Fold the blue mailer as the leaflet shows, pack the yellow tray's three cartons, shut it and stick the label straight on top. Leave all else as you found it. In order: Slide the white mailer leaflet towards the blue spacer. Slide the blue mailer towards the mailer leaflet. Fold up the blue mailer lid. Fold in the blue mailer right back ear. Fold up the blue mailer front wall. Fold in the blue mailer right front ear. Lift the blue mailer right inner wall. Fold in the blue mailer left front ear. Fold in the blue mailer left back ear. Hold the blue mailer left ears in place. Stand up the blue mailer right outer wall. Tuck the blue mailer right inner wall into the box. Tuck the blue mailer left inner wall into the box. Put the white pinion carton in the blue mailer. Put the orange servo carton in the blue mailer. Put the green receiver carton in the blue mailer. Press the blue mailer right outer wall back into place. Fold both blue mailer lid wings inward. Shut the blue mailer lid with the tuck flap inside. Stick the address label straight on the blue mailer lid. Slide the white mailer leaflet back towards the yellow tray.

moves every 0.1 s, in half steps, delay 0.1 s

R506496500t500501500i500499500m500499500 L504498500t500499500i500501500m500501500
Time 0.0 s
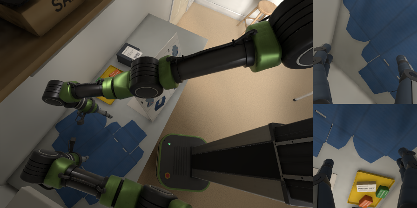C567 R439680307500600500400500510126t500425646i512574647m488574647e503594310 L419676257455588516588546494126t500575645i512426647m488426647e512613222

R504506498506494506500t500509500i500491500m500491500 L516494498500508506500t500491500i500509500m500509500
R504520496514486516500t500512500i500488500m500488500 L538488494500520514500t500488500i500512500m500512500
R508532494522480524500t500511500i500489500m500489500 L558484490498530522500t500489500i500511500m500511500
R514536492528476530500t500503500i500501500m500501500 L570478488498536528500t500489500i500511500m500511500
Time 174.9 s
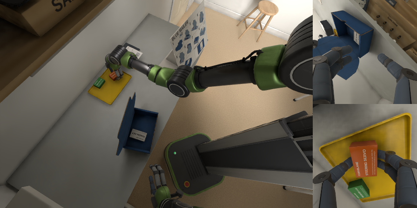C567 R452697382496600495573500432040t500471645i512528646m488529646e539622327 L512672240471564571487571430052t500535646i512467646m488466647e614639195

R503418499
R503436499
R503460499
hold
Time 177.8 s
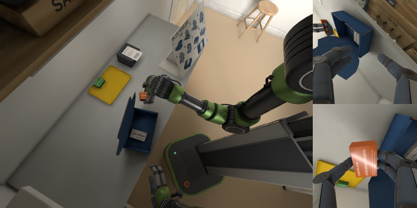C567 R503676333477597498510500401040t500471645i512528646m488529646e598638293 L512672240471564571487571430052t500535646i512467646m488466647e614639196

R488496355493540501500
R479502357492540498500
R475522380494534493500
R475542411498526486500
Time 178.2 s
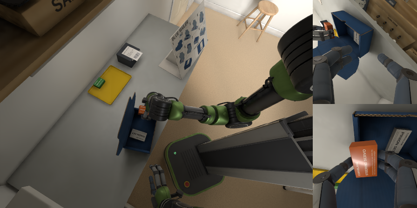C567 R502676311475597499489497401040t500471645i512528646m488528646e599638298 L512672240471564571487571430052t500535646i512467646m488466647e614639196

R481568447499516478500
R483584474499508473500
R489586490500504476500
R492580498500502480500
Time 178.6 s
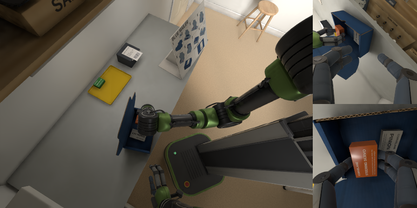C567 R498688303488599501480499402040t500471645i512528646m488528646e587639298 L512672240471564571487571430052t500535646i512467646m488466647e614639196

R496566498
R498554499
R501536498
R503520499
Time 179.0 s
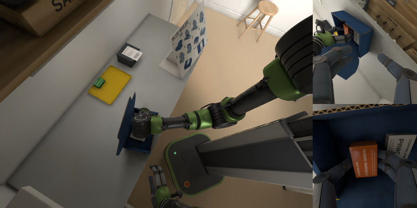C567 R498697302493600502479500402040t500471645i512528646m488528646e584639298 L512672240471564571487571430052t500535646i512467646m488466647e614639196

hold
hold
hold
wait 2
L502498501
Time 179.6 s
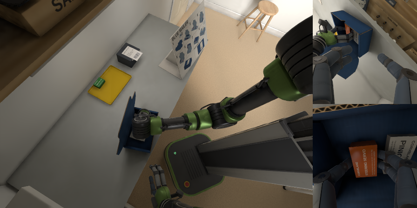C567 R498699302493600502479500402040t500471645i512528646m488528646e583639298 L512672240471564571487571430052t500535646i512467646m488466647e614639196

L503498504
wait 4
Rt500504499i500497499m500497499
Rt500501500i500499500m500499500
Rt500498500i500502500m500502500
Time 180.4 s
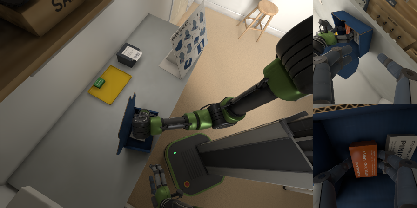C567 R498699302493600502479500402041t500471645i512528646m488528646e583639298 L513672240471564571487571430052t500535646i512467646m488466647e614639196

Rt500497500i500503500m500503500
Rt500496500i500504500m500504500
Rt500492500i500509500m500509500
Rt500481499i500520500m500520500
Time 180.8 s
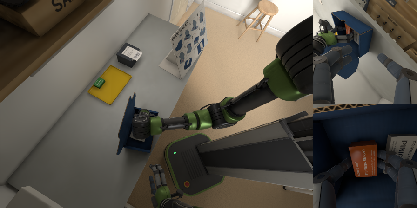C567 R498699302493600502479500402045t500468645i512530646m488530646e583639298 L513672240471564571487571430052t500535646i512467646m488466647e614639196

Rt500476499i500524500m500525500
R502498501t500478498i500517499m500523499
Rt500485499i500505500m500508500
Rt500492499i500498500m500498500
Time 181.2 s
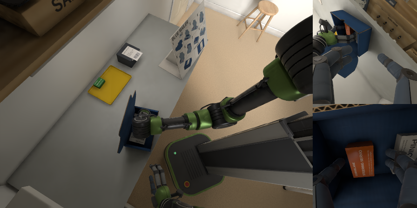C567 R498699302493600502479500402088t500447645i512551646m488553646e583639298 L512672240471564571487571430052t500535646i512467646m488466647e614639196

Rt500497500m500494501
Rt500501500m500495500
Rt500504500m500497500
Rt500506501i500499500
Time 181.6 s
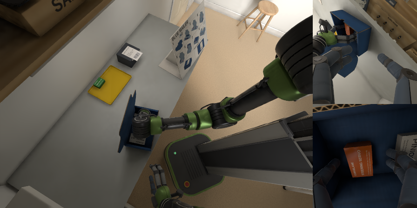C567 R498699302493600501479500402093t500440644i512550646m488551647e583639298 L512672240471564571487571430052t500535646i512467646m488466647e614639196

Rt500507501
Rt500506501
hold
R501488498t500503500
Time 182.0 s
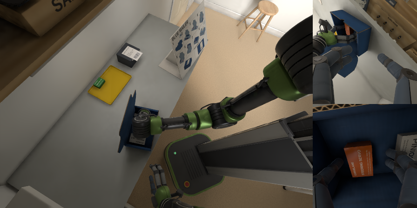C567 R498699302493600501479500402085t500448645i512549646m488549646e583639298 L512672240471564571487571430052t500535646i512467646m488466647e614639196

R502470496
R504440495498500508500
R512410497499498522500
R517392515498494532500
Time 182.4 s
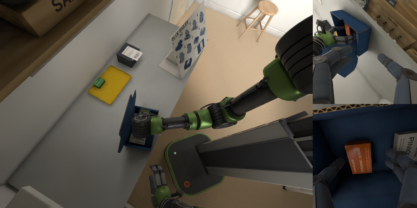C567 R498694302491600501479499402083t500450645i512549646m488549646e586639298 L512672240471564571487571430052t500535646i512467646m488466647e614639196

R520390542497484534500
R517398577497474530500
R512410605501464522500
R510418624502458519500
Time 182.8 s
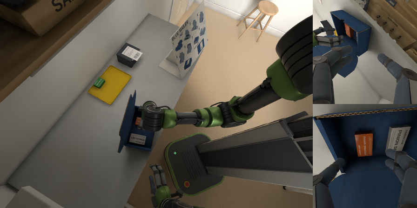C567 R500679307476597498486495401083t500450645i512549646m488549646e595639299 L513672240471564571487571431052t500535646i512467646m488466647e614639196

R509424632504454515500
R507428636504452515500
R503430634504452515500
R496438631504452515500
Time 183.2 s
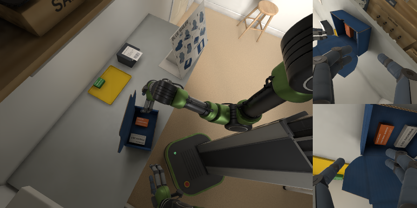C567 R500667326469595491510494401083t500450645i512549646m488549646e600638294 L512672240471564571487571430052t500535646i512467646m488466647e614639196

R483448625505452513500
R468460615505464513500
R452472606503482508500
R434488593498506504500
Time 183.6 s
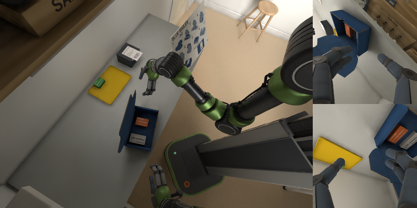C567 R498659345465592484535497406083t500450645i512549646m488549646e591639294 L512672240471564571487571430052t500535646i512467646m488466647e614639196

R418502581492524498500
R401516569491538496500
R386528559489544495500
R375536550490546493500
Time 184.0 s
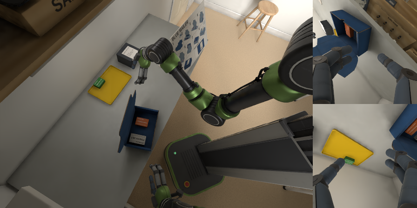C567 R486659359464592484528494404083t500450645i512549646m488549646e576639304 L512672240471564571487571430052t500535646i512467646m488466647e614639196

R369542544490546493500
R366546536492544494500
R366550527495542496500
R365552514503538499500
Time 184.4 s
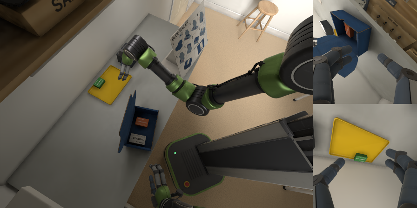C567 R466665366464592487504488401083t500450645i512549646m488549646e559634313 L512672240471564571487571430052t500535646i512467646m488466647e614639196

R365554501513534501500
R367556486519530502500
R365560476523526502500
R388550476521522503500
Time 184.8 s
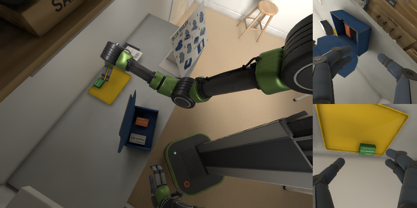C567 R445674368463593497485491402082t500450645i512549646m488549646e542627317 L512672240471564571487571430052t500535646i512467646m488466647e614639196

R427532481
hold
R491504496504502502500
hold
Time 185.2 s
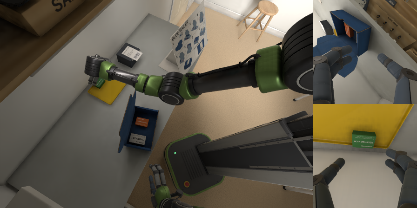C567 R430681366462592509476499403082t500450645i512549646m488549646e529619316 L512672240471564571487571430052t500535646i512467646m488466647e614639195

hold
hold
hold
hold
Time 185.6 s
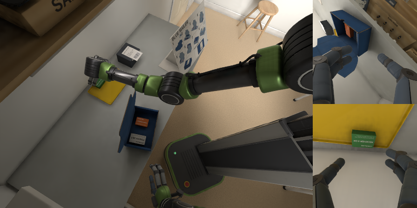C567 R430681366462592509476500403082t500450645i512549646m488549646e528619316 L513672240471564571487571430052t500535646i512467646m488466647e614639195

hold
L504498497
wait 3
R503526499500502500500
R500554500
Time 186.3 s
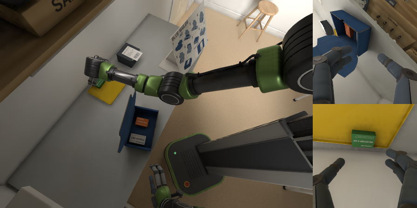C567 R430681365462592509476500403082t500450645i512549646m488549646e529619316 L513672240471564571487571430052t500535646i512467646m488466647e615639195

R500572500500504500500
R500572500
R503566499
R503558499
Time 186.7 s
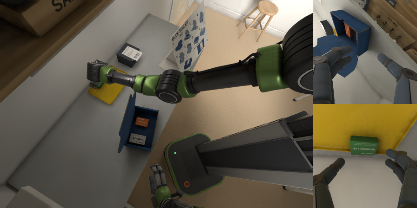C567 R430692366463592510474500403082t500450645i512549646m488549646e524615318 L512672240471564571487571430052t500535646i512467646m488466647e614639195

R504540497
hold
hold
hold
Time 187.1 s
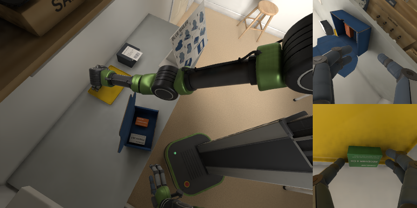C567 R430698366463592510474500404082t500450645i512549646m488549646e522612318 L512672240471564571487571430052t500535646i512467646m488466647e615639195

hold
hold
Rt500506500i500495500m500495500
hold
Rt500506500i500495500m500495500
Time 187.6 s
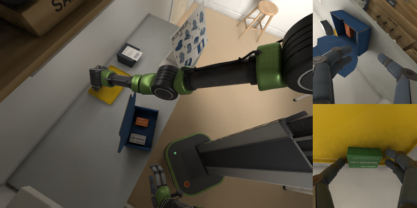C567 R430698366463592510474500404076t500454645i512547646m488546646e522612318 L513672240471564571487571430052t500535646i512467646m488466647e615639195

Rt500506500i500495500m500495500
Rt500505500i500495500m500495500
Rt500505500i500495500m500495500
Rt500505500i500495500m500495500
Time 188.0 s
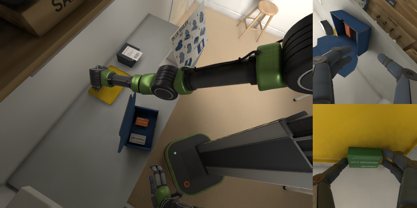C567 R430698366463592510474500404066t500459645i512543646m488542646e522612318 L513672240471564571487571430052t500535646i512467646m488466647e615639195

Rt500505500i500495500m500495500
Rt500500501i500495500m500495500
Rt500499500i500500501m500495500
Rt500503500i500499500m500499500
Rt500508499i500497500m500498500
Rt500511498i500494499m500496499
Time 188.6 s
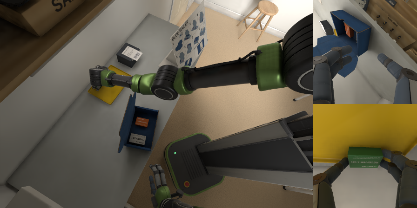C567 R429698366463592510474500404061t500460646i512541647m488536647e522612318 L513672240471564571487571430052t500535646i512467646m488466647e615639195

Ri500493499m500494499
Rt500509498i500492499m500492499
Rt500508499i500491499
hold
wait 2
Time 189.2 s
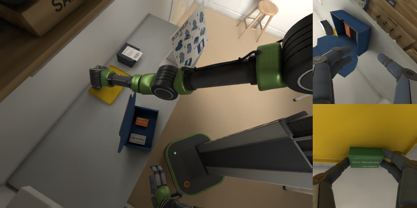C567 R430698366463592510474500404058t500463645i512540646m488537646e522612318 L513672240471564571487571430052t500535646i512467646m488466647e615639195

hold
R503484499
R503458499
R503432499
R505416498
R505422498
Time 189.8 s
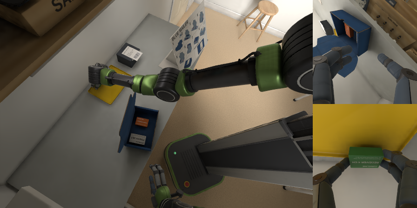C567 R429693366463592510474500404058t500463645i512540646m488537646e524615318 L512672240471564571487571430052t500535646i512467646m488466647e615639195

R505448498
hold
R503490499
hold
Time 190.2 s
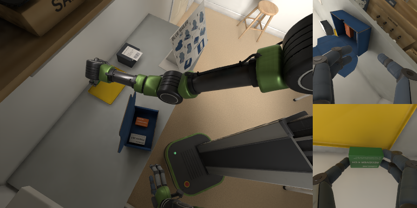C567 R430685366463592510474500404058t500463645i512540646m488537646e527618317 L513672240471564571487571430052t500535646i512467646m488466647e615639195

hold
hold
R539474492505498503500
R576450485510498502500
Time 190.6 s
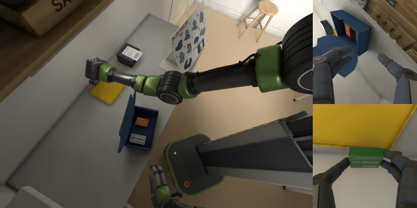C567 R430685366463592510474500404058t500463645i512540646m488537646e527618317 L512672240471564571487571430052t500535646i512467646m488466647e614639195

R612430478512496503500
R627420474514496504500
R634416474514496502500
R634416474514496502500
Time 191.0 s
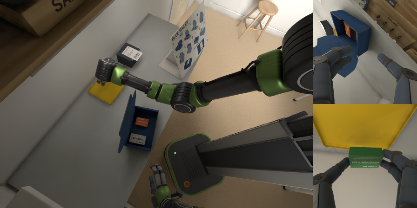C567 R448673362460590516476506403058t500463645i512540646m488537646e548631310 L513672240471564571487571430052t500535646i512467646m488466647e615639195

R633416472514496502500 L501500498
R630418468514496502500
R629420461512498503500
R628420454507502503500
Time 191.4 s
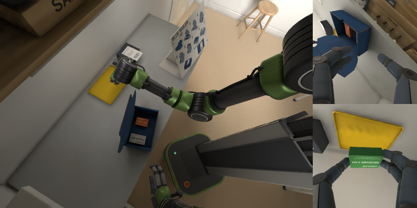C567 R467661358459588522477513403058t500463645i512540646m488537646e566637304 L512672240471564571487571430052t500535646i512467646m488466647e614639196

R624422443499508506500
R619424434491514509500
R613432425486520511500
R605442417481522511500
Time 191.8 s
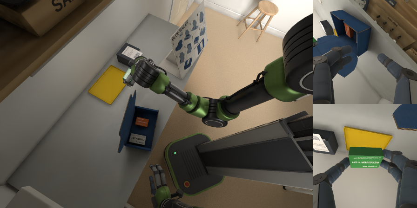C567 R483651350456587523473511404058t500463645i512540646m488537646e577639300 L513672240471564571487571430052t500535646i512467646m488466647e614639195

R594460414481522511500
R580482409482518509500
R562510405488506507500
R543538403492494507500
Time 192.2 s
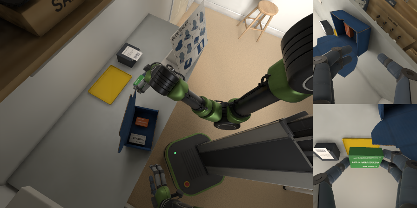C567 R498645335453586519462500408058t500463645i512540646m488537646e592639297 L513672240471564571487571430052t500535646i512467646m488466647e614639196

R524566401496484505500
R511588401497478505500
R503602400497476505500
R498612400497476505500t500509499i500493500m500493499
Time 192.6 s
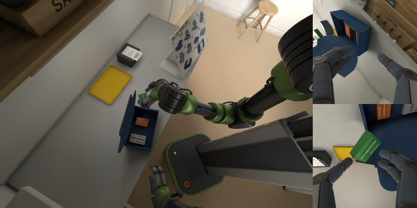C567 R501655322450585514469498405048t500469644i512535646m488532646e603637298 L513672240471564571487571430052t500535646i512467646m488466647e614639196

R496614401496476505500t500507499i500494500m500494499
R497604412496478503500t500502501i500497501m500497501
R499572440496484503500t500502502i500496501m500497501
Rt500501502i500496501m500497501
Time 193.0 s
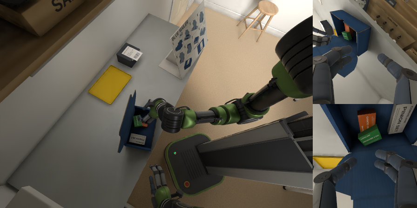C567 R500673306446584507482496402036t500475645i512529646m488527646e610635304 L512672240471564571487571430052t500535646i512467646m488466647e614639196

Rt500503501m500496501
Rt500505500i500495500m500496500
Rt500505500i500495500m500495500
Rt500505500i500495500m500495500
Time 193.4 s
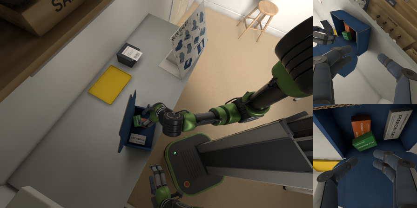C567 R500675304446584505483495401028t500478646i512524647m488523647e611635304 L512672240471564571487571430052t500535646i512467646m488466647e614639196

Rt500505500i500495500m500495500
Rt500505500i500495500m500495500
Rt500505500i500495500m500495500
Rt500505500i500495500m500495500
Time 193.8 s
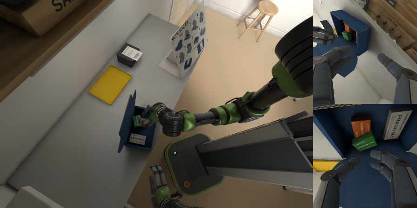C567 R500675304446584505484495401015t500485646i512518647m488516647e611635304 L512672240471564571487571430052t500535646i512467646m488466647e614639196

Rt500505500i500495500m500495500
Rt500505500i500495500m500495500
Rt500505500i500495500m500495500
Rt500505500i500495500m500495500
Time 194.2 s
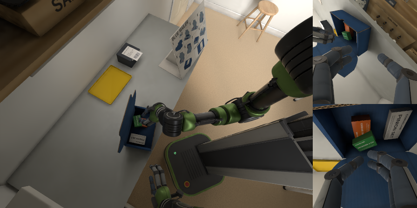C567 R500675304446584505484495401005t500490646i512513647m488512647e611635304 L512672240471564571487571430052t500535646i512467646m488466647e614639196

R500502500501498498500t500489500i500507500m500508500
R497508501502492492500t500479500i500517500m500518500
R493514501501486487500t500476500i500522500m500525500
R490518502503482484500t500472500i500525500m500528500
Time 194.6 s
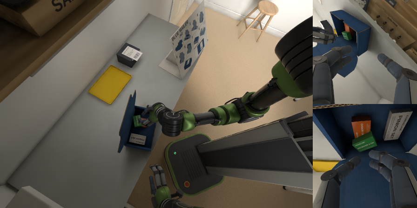C567 R499676304448585504487496401032t500475646i512524647m488524647e609636304 L513672240471564571487571430052t500535646i512467646m488466647e614639196

R488520501503480484500t500476500i500524500m500524500
R488520501503480484500
R488518501503480484500
R491518500504480482500
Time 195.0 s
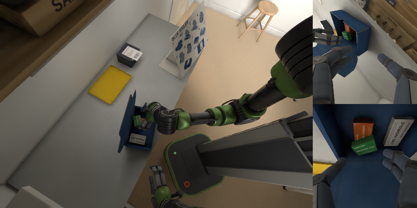C567 R497679305455589501495498400076t500453646i512546647m488546647e607636302 L512672240471564571487571430052t500535646i512467646m488466647e614639196

R489518499502480481500
R489518499501480483500
R488520501501480483500
R488520501503480484500
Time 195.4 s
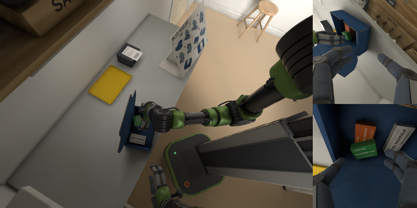C567 R496682305464593497506500400079t500451646i512548647m488547647e603637301 L513672240471564571487571430052t500535646i512467646m488466647e614639196

R488520501504480482500
R488520501503480484500
R489522499502484486500
R492528498
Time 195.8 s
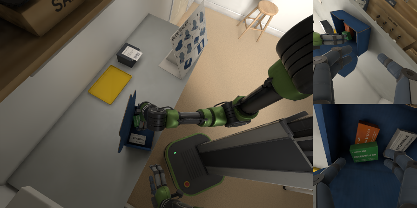C567 R494685305473596496517500401079t500451646i512548647m488547647e598638300 L513672240471564571487571430052t500535646i512467646m488466647e614639196

R494534499
R495538497
R496534498
hold
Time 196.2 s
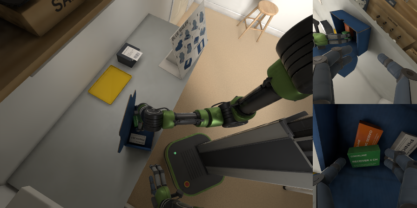C567 R493691304476597495520500402079t500451646i512548647m488547647e595639299 L512672240471564571487571430052t500535646i512467646m488466647e614639196

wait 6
R502500501
hold
hold
hold
